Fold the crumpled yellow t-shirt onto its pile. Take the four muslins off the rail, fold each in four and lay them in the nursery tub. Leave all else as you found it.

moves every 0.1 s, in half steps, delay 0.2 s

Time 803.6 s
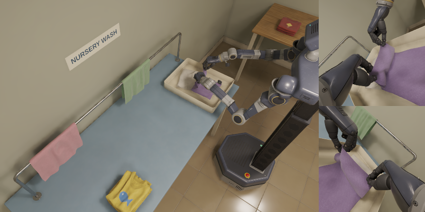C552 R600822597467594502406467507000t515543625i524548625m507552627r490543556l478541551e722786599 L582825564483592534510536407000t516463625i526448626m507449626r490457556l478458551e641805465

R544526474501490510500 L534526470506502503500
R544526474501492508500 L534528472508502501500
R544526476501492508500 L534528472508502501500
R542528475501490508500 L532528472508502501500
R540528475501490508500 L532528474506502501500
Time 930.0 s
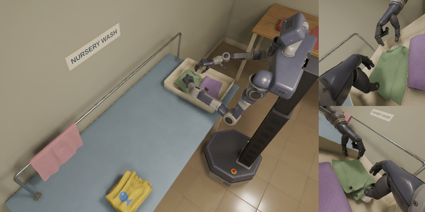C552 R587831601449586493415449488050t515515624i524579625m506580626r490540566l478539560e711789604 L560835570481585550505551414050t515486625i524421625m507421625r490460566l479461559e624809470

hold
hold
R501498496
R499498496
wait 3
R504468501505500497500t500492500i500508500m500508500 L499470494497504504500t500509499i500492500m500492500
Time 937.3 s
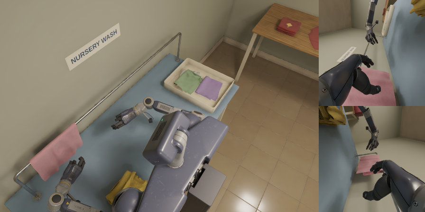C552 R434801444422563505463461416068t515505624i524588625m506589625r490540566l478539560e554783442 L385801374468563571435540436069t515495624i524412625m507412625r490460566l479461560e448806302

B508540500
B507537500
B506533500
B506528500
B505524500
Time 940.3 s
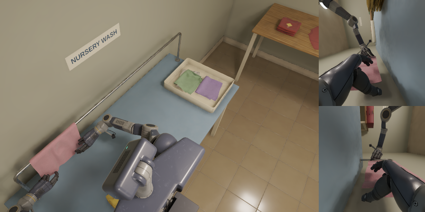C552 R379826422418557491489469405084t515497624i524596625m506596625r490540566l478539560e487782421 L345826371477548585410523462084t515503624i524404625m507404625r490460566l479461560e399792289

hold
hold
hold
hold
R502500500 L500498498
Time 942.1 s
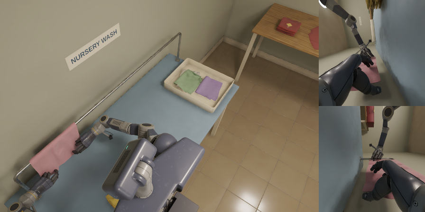C552 R376826420418557491489470405072t515503625i524589625m506590625r490540566l478539560e485781421 L345826374476548585410522462070t515497624i524412625m507411625r490460566l479461560e399791291

R502498500t500504500i500495500m500495500 Lt500496500i500505500m500505500
Rt500504500i500495500m500495500 Lt500496500i500505500m500505500
R504498503t500504500i500495500m500495500 L501498496t500496500i500505500m500505500
Rt500504500i500495500m500495500 L499498496t500496500i500505500m500505500
R504498503t500504500i500495500m500495500 Lt500496500i500505500m500505500
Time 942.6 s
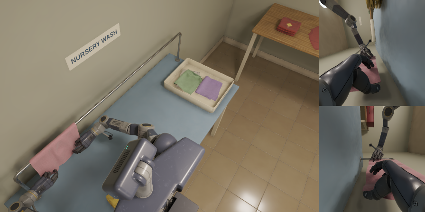C552 R376827420418557491489469405058t515509624i524581625m506582626r490540566l478539560e485781420 L345827374477548585410522462055t515491624i524421625m507419625r490460566l479461560e399791291

R504500503t500504500i500495500m500495500 L500498498t500496500i500505500m500505500
R504500503t500504500i500495500m500495500 L498498498t500495500i500505500m500505500
R504498503t500504500i500495500m500495500 L498498498t500495500i500504500m500504500
R504498503t500505500i500495500m500494500 Lt500495500i500504500m500504500
R504498503t500505500i500495500m500494500 L500500498t500495500i500504500m500504500
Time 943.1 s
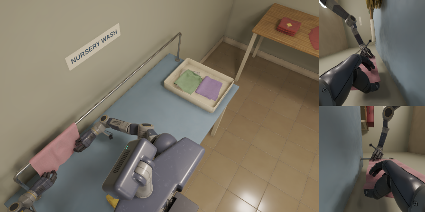C552 R376827421418557491489469405044t515515624i524573625m506574626r490540566l478539560e484781421 L344827373477548585410523462041t515484624i524429625m507427625r490460566l479461560e398790291

R504498503t500505500i500495500m500494500 L499500496t500495500i500504500m500504500
Rt500505500i500495500m500494500 Lt500495500i500505500m500504500
R504500501t500505500i500495500m500494500 L500498498t500495500i500505500m500504500
R504500503t500505500i500495500m500494500 L500498498t500495500i500505500m500504500
R504498503t500505500i500494500m500494500 L500498498t500495500i500505500m500504500
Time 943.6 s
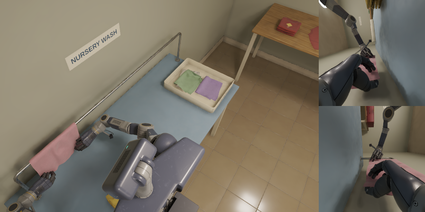C552 R377827422418557491489469405028t515522625i524565626m506564626r490540566l478539560e484781421 L344827373477548585410522462027t515477625i524436625m507434625r490460566l479461560e397790291

R504498503t499505500i500494500m500494500 L499498496t500495500i500505500m500504500
R504498503t499506500i500494500m500494500 Lt500495500i500505500m500505500
Rt500506500i500494500m500494500 L500498498t500495500i500505500m500505500
R502498498t500506500i500494500m500494500 Lt500495500i500505500m500505500
Rt500506500i500494500m500494500 Lt500494500i500505500m500505500
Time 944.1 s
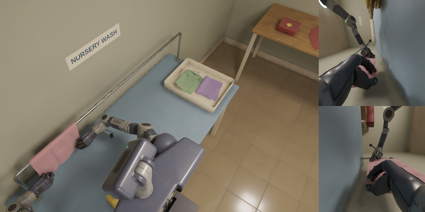C552 R377827424418557491489469405010t515530625i524556626m506555626r490540566l478539560e484780421 L343827373477548585410523462012t515469625i524444625m507441625r490460566l479461560e397789291

Rt500506500i500493499m500494500 Lt500494500i500506500m500505500
Rt500506499m500496499 Lt500494500i499506499m500505500
Rt500507500 Lt500494500m500505500
Rt500504499 Lt500493500m500506500
Rt501511497i498496499m499494497r500500499l501500499 Lt500492499
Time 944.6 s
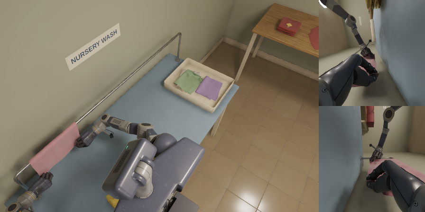C552 R377827424418557491489469405000t515536625i524548625m507549627r490540566l478539560e484780421 L343827373477548585410522462000t515462625i524451625m507447626r490460566l479461560e397789291

Rt501517494i497493497m499491495r500500497l501500497 Lt501489496i499505498m499505497r500500499l500500499
Rt502522492i497491496m499489494 Lt502482494i498508497m498509495r500500497l501500498
Rr500500497l501500497 L504498499t502477491i496510496m498511494l501500497
R503496496r500500497l501500497 Lm499511494r500500497
Lr500500497l501500497
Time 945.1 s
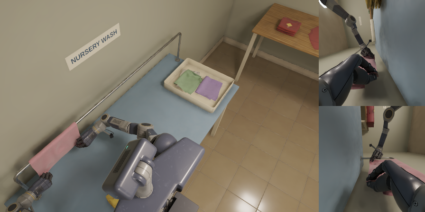C552 R377827424418557491489469405000t516537625i524547625m508549626r490540563l479539557e484780421 L343827373477548585410522462000t515461626i525452625m506449627r490460564l479461558e397789291

Rr500500497l500500498 Lr500500497
Rl500500498 Lr500500497l500499498
Rr500501497l500501498 Li498510496r500500497l500500498
Ll500500498
Rr500501498l500501499 L502496498r500499498l500499498
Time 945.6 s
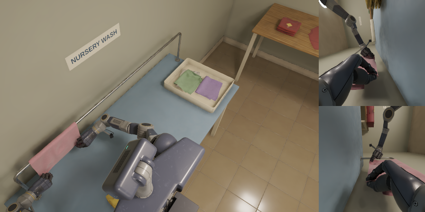C552 R377827423418557491489470405000t516537625i525546624m508549627r490540559l479539553e484780421 L343827373477548585410522462000t514460625i523452625m508449626r490460560l479461554e397789291

Rl500501499 Li497509496
Rr499501499 Lr499499499
Rl500501499 Lr499499499l500499499
Rr500501499 Li496507497
Rr500501499 Lr500499499l500499499
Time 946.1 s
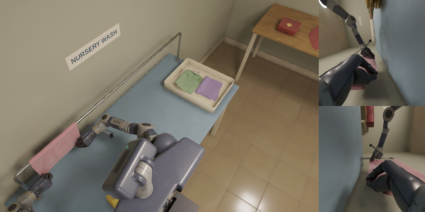C552 R377827423418557491489470405000t516537625i525546624m508549627r490542557l479541551e484780421 L343827373477548585410522462000t515461626i525454624m508449626r490459557l479460552e397789291

Rr500501499 Lr500499499
hold
Lr500499499
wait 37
R520486487496506497500 L520486487497492494500
R538472475495510495500 L540472475494484485500
R547466468493512495500 L549466470494482483500
R547466468493514495500e573516498 L549464470494482483500
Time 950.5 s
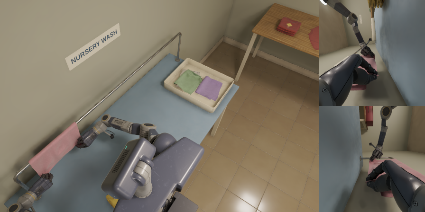C552 R381824421419558493485468407000t516537625i525546624m508549627r490543556l478541551e493783421 L347824370474552582414526456000t515461626i524453624m508449626r490457556l478458551e404796287

R543466470493514495500e569510497 L544466472495482481500
R541468469491514495500e562510492 L542468474495482481500
R541470469491514495500e560508490 L540468473494480483500
R538470473493512495500 L538470475496482483500
R525480481 L525480483497490490500
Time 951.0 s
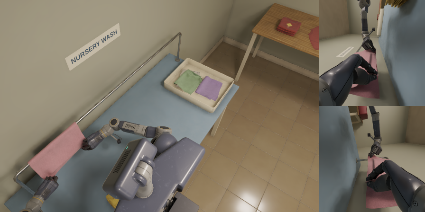C552 R393816413422562500470462413000t516537625i525546624m508549627r490543556l478541551e513787420 L359815362469561573429536440000t515461626i524453624m508449626r490457556l478458551e421805280

R509492493498502500500 L509492493
hold
hold
hold
hold
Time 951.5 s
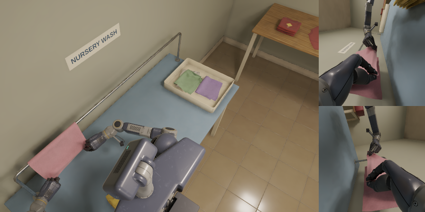C552 R395813411422563501467460414000t516537625i525546624m508549627r490543556l478541551e517787419 L362813361469563571433539436000t515461626i524453624m508449626r490457556l478458551e425807279

hold
hold
hold
R517474490494504497500 L516474488501496494500
R535446481491508495500 L533446478500492488500
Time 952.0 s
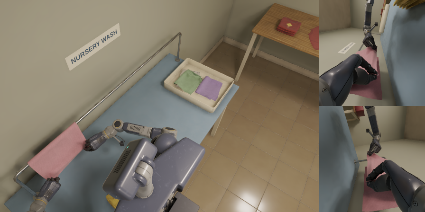C552 R396813411422563501467460414000t516537625i525546624m508549627r490543556l478541551e517787419 L362813360469563571433539437000t515461626i524453624m508449626r490457556l478458551e425807279

R541434477489510494500e547474513 L540436473500490486500
R540436477487510494500e542468516 L538436475500490486500
R537436481487508494500e536468515 L534438476498490486500
R533436482487508494500e534466515 L529438480498490486500
R529436482487510494500 L527436480500490486500
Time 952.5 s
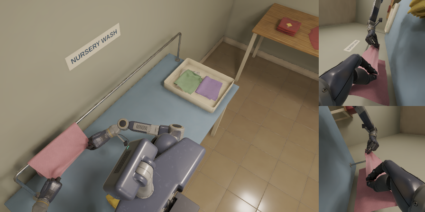C552 R406797405426567500458453422000t516537625i525546624m508549627r490543556l478541551e529781421 L372797354471568568445546431000t515461626i524453624m508449627r490457556l478458551e430808278

R529436482489510494500 L527434480500492486500
R528434486489508494500 L525434481500492486500
R526432487488508496500e522450519 L523432483502492488500
R522432487490506499500 L522432485503492490500
R522432489490506501500 L520432487505494491500
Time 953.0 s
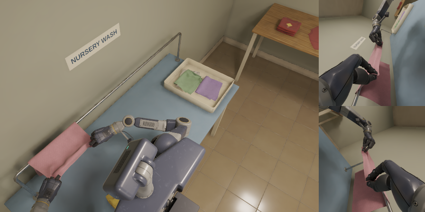C552 R413779401430571498449447432000t516538625i525546624m509550627r490543556l478541551e537769426 L379779350475571565457552426000t515461626i524453624m508448627r490457556l478458551e428808278

R522432489490506501500e519464507 L520432487505494491500
R520430489492506501500e519456509 L520432487505494493500e464486509
R519430491492506501500e517456508 L518430486505494493500
R519430491490506501500e517458506 L518430486505494491500
R519428491490506503500e514454504 L518430488505494491500
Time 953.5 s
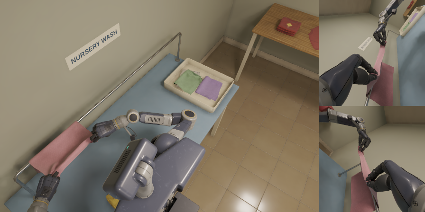C552 R419760399430571495445442440000t516538625i525546624m509550627r490543556l478541551e542757429 L384760347477571567466558426000t514461625i524454624m509448627r490457556l478458551e418804279

R517428492492506503500 L516428488505494493500
R515428492492506501500 L516426490505494493500
R515428492490506501500 L513426492505494491500
R515426494490506503500e512450498 L513426492505494491500
R513424496492506503500e512446498 L513426494505494493500
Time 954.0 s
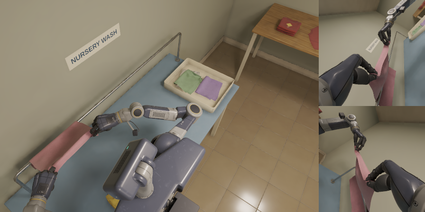C552 R423741396429570493442436449000t516538625i525546624m509550627r490543556l478541551e546744430 L388740345479570569475564427000t514461625i524454624m509448627r490457556l478458551e402795280

R511424495492506501500 L511426493505494493500
R508430497490506501500 L509430495505494493500
R504456499494504501500 L505456497
hold
hold
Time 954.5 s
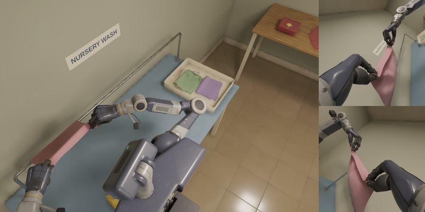C552 R425723395428569491441432457000t516538625i525546624m509550627r490543556l478541551e548731429 L391722344480568570483568429000t514461625i524454624m509448627r490457556l478458551e387780281

hold
hold
hold
hold
hold
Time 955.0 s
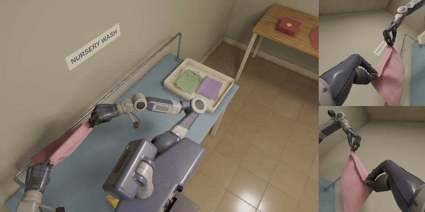C552 R425723396428568491441432457000t516538625i525546624m509550627r490543556l478541551e548732429 L391722344480568570483568429000t514461625i524454624m509448627r490457556l478458551e388780281

B498499500
B489494500
B476487500
B466480500
B461477500
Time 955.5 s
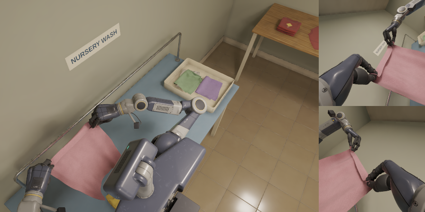C552 R428723395428569491440432457000t516538625i525546624m509550627r490543556l478541551e554732428 L394723343480569570483568429000t514461625i524454624m509448627r490457556l478458551e393780281

B464479500
B475486500
B490494500
L474508498501500496500 B499496500
R478504499 B501492500
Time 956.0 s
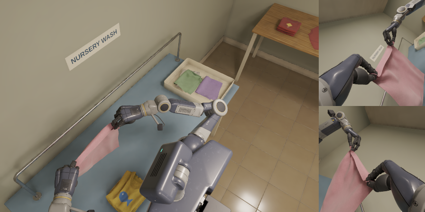C552 R452722393427568491442431457000t516538625i525546624m509550627r490543556l478541551e571731427 L418721342479568570482568429000t514461625i524454624m509448627r490457556l478458551e411780279

L496500501 B500485500
B498478500
B497472500
B496466500
B496460501
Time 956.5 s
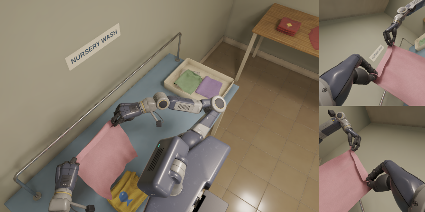C552 R454722401428568491441432457000t516538625i525546624m509550627r490543556l478541551e577732434 L420722349480568571483568429000t514461625i524454624m509448627r490457556l478458551e417780287

B496456501
B496452501
B496447500
B495443500
B495441500
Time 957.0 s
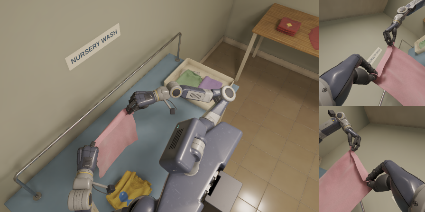C552 R470723420428569491441432457000t516538625i525546624m509550627r490543556l478541551e593732454 L435723368480568570483569429000t514461625i524454624m509448627r490457556l478458551e433780306

B494438501
B494436501
B494435501
B494434501
B494433501
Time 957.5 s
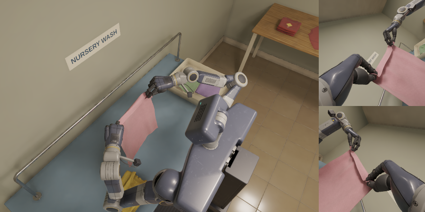C552 R493723447428568491441432457000t516538625i525546624m509550627r490543556l478541551e615732481 L458722395480568570483568429000t514461625i524454624m509448627r490457556l478458551e456780333

B495434500
B495436500
B494437501
B494439501
B495442501
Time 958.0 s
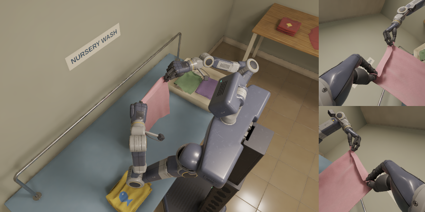C552 R516723476428568490441432457000t516538625i525546624m509550627r490543556l478541551e638732510 L482722424480568570483568429000t514461625i524454624m509448627r490457556l478458551e479780361

B495446500
B496450500
B496455501
B496460501
B497465500
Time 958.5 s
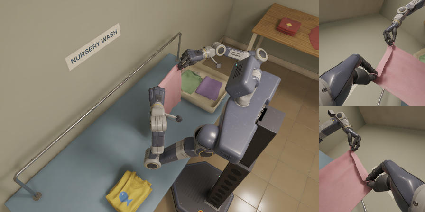C552 R534723499428568490441432457000t516538625i525546624m509550627r490543556l478541551e656732533 L501722447479568570484568429000t514461625i524454624m509448627r490457556l478458551e498780384

B498470500
B498476500
B498482500
B499489500
B500495500
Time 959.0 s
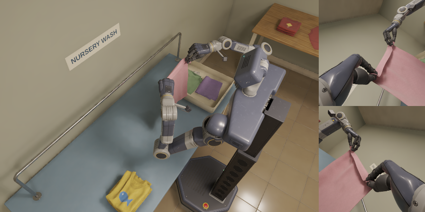C552 R544723511428568490441432457000t516538625i525546624m509550627r490543556l478541551e666731545 L510722459479568570484568429000t514461625i524454624m509448627r490457556l478458551e508780395

hold
hold
hold
hold
hold
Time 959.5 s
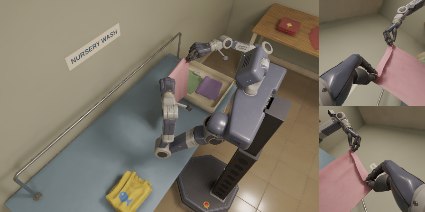C552 R544723511428568490441432456000t516538625i525546624m509550627r490543556l478541551e667732546 L510722459480568570484568429000t514461625i524454624m509448627r490457556l478458551e508780397

R502500498
hold
hold
hold
hold
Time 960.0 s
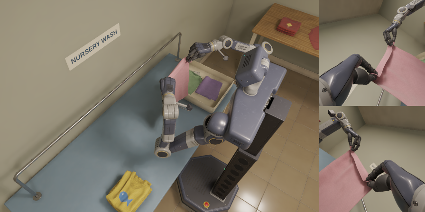C552 R544723511428568490441432457000t516538625i525546624m509550627r490543556l478541551e667732546 L511722459479568570484568429000t514461625i524454624m509448627r490457556l478458551e508780397

hold
hold
hold
R502498498
hold
